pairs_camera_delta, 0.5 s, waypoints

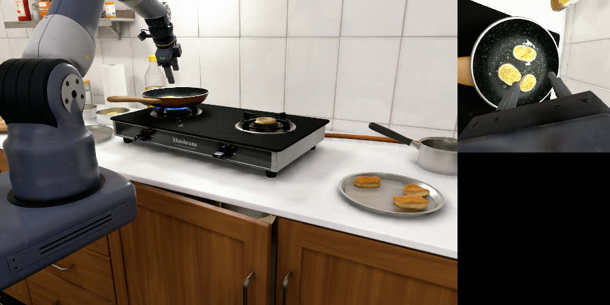R -195 -278 1251, 10 64 76, 11 -77 63, 63. Base. Camera 1242, -1 -95 -33

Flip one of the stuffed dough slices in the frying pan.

position x=-2 y=+11 z=-2 rotation rx=-11.2 ry=-27.7 rz=-45.9 | base forward=+0 left=+1 turn_left=+0.0
